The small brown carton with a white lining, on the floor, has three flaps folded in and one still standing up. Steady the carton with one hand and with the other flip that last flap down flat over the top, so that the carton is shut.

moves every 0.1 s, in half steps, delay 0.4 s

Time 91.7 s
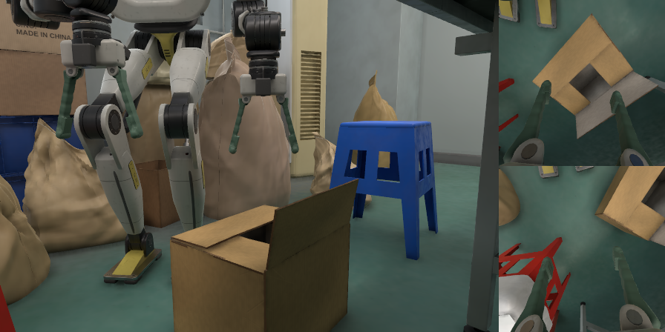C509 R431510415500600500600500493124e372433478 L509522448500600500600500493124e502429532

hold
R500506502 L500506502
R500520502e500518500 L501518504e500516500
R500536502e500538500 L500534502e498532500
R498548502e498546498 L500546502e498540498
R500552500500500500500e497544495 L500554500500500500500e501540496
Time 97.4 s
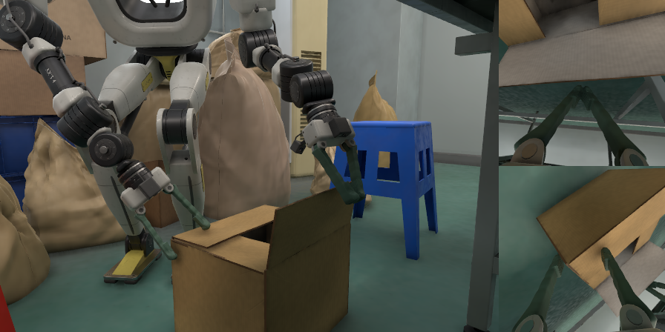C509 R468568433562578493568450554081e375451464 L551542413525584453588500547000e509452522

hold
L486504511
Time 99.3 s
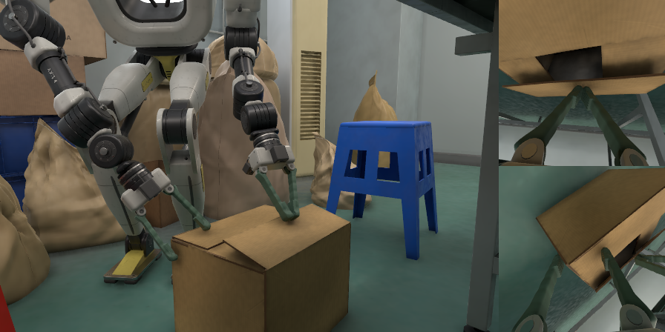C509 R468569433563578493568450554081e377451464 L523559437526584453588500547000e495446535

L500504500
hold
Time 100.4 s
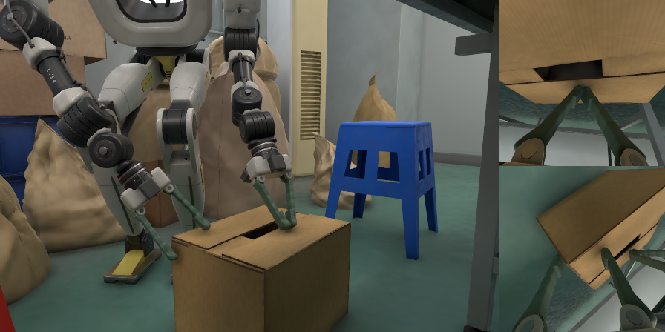C509 R468568433562578493568450554081e374451464 L522562439525584453588500547000e495447534

R471434465 L488432521498500500540e522464547
R478448472 L491448516500500500540
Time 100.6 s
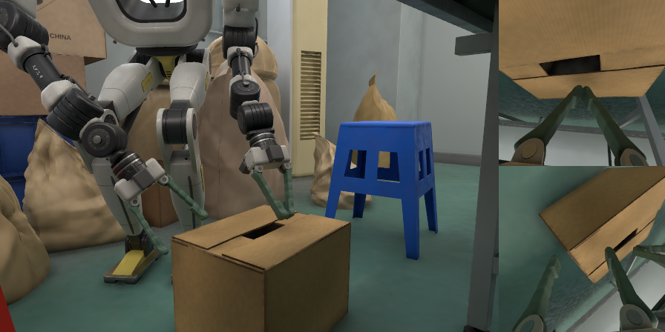C509 R465561430562578493568450553102e365452463 L521556441525584453588500547000e494444539

R489470484 L496470509500500500540
L498490502500500500540
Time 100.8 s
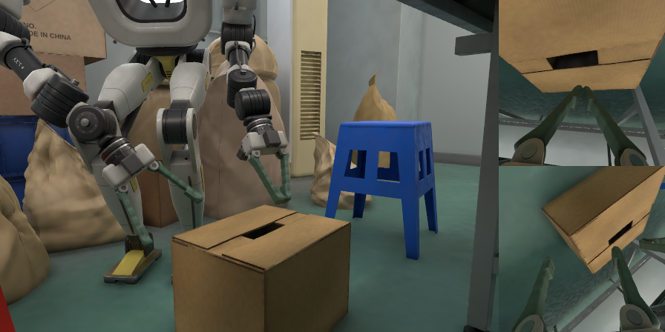C509 R461553425562578492568450553121e355452460 L519547444525585453588500547000e492440545

L500500500500500500540
R500500500 L500500500500500500540
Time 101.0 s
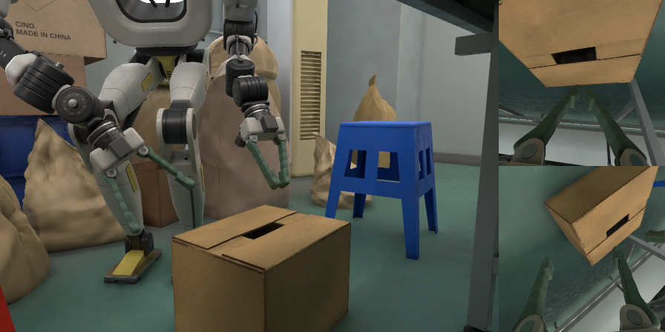C509 R457544421562578492568450554124e347450457 L518538446525584453588500547020e494434552

L500500500500500500540
L500500500500500500540
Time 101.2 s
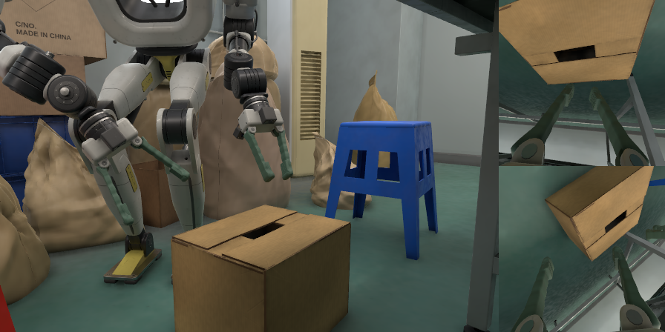C509 R456541420563578493568450554124e346449457 L517536447525585453588500547041e494433552

hold
hold
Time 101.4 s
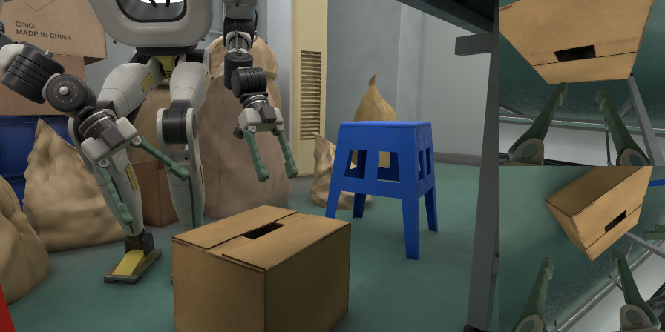C509 R456541419563578493568450554124e346449457 L517536447525585453588500547070e494433552

hold
hold
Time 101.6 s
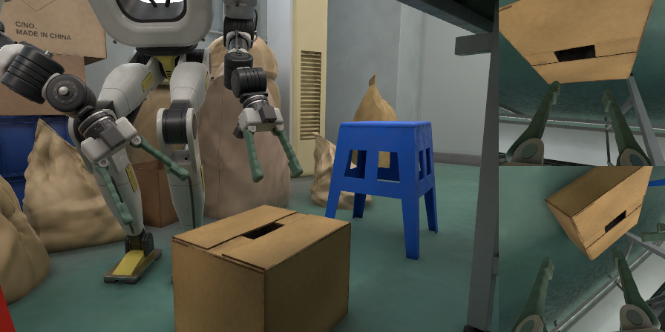C509 R456541419563578493568450554124e346449457 L517536447525585453588500547098e494433552

hold
hold
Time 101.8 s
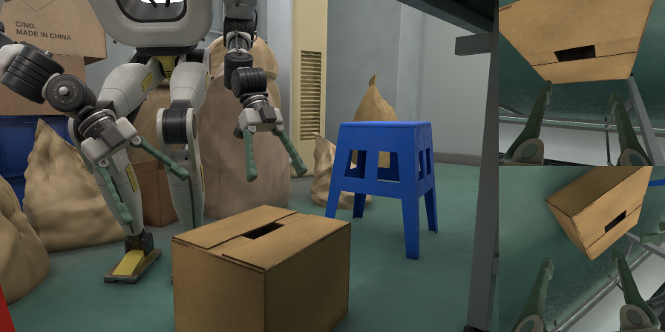C509 R456541419563578493568450554124e346449457 L517536447525585453588500547124e494433552

hold
hold
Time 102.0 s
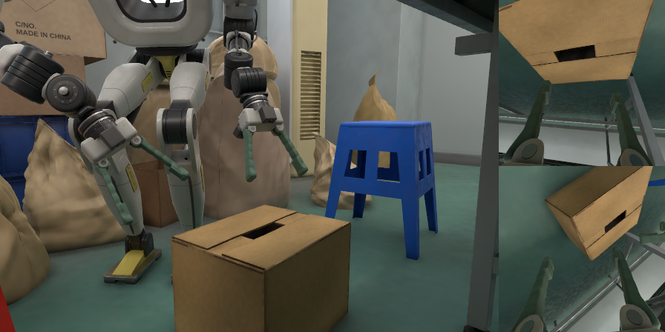C509 R456541419563578493568450554124e346449457 L517536447525585453588500547124e494433552

hold
hold
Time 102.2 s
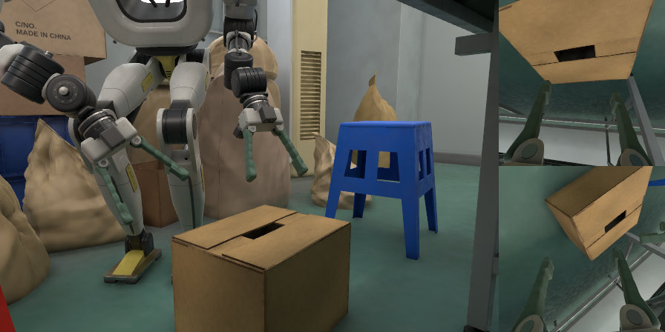C509 R456541419563578493568450554124e346449457 L517536447525585453588500547124e494433552

hold
hold
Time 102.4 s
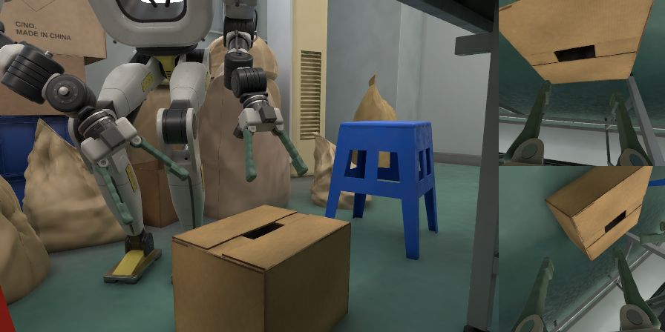C509 R456541419563578493568450554124e346449457 L517536447525585453588500547124e494433552

hold
hold
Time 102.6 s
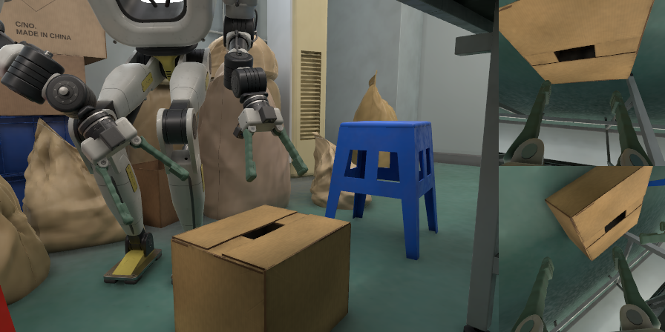C509 R456541420563578493568450554124e346449457 L517536447525585453588500547124e494433552

done
